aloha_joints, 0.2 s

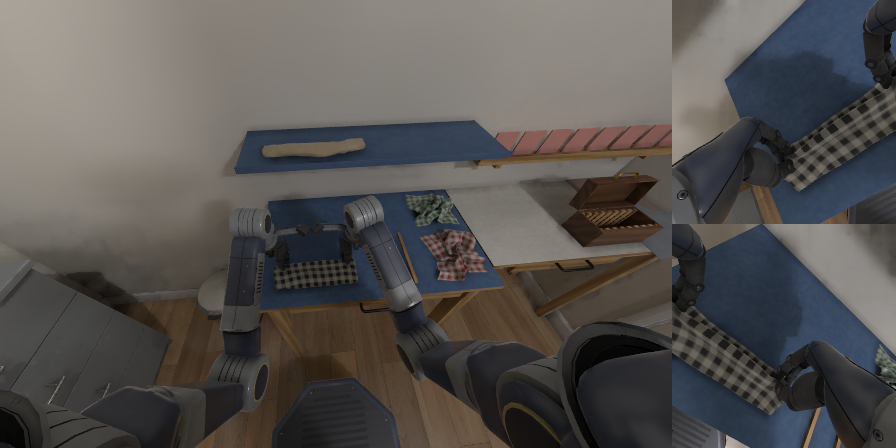R joints -8 28 -12 93 2 -103 18, 471 -78 861, -34 0 -94, 94 4 -34, 0, tips 16 43 123, 24 56 125, 6 54 124, -10 43 56, -22 42 51. L joints -19 26 10 95 -6 -103 6, 471 115 860, -34 -1 -94, -94 4 34, 0, tips 16 -41 123, 23 -56 125, 7 -55 124, -10 -43 56, -22 -42 51. Torso joints 584. Base. Head -6 49. Camera 112 -8 1442, 65 -7 -75, -10 -100 0
[-0.336, 0.449, 0.169, 1.657, -0.096, -1.796, 0.109, 0.00, 0.016, -0.041, 0.123, 0.023, -0.056, 0.125, 0.007, -0.055, 0.124, -0.010, -0.043, 0.056, -0.022, -0.042, 0.051, -0.145, 0.486, -0.212, 1.615, 0.027, -1.802, 0.321, 0.00, 0.016, 0.043, 0.123, 0.024, 0.056, 0.125, 0.006, 0.054, 0.124, -0.010, 0.043, 0.056, -0.022, 0.042, 0.051, 0.584, 0.000, 0.000, 0.000, -0.099, 0.850]

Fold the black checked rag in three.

[-0.329, 0.477, 0.170, 1.606, -0.097, -1.807, 0.103, 0.00, 0.016, -0.051, 0.120, 0.023, -0.051, 0.123, 0.006, -0.051, 0.122, -0.010, -0.043, 0.056, -0.022, -0.042, 0.051, -0.144, 0.508, -0.203, 1.570, 0.044, -1.807, 0.315, 0.00, 0.017, 0.052, 0.119, 0.022, 0.050, 0.123, 0.006, 0.050, 0.123, -0.010, 0.043, 0.056, -0.021, 0.042, 0.052, 0.584, 0.000, 0.000, 0.000, -0.101, 0.850]
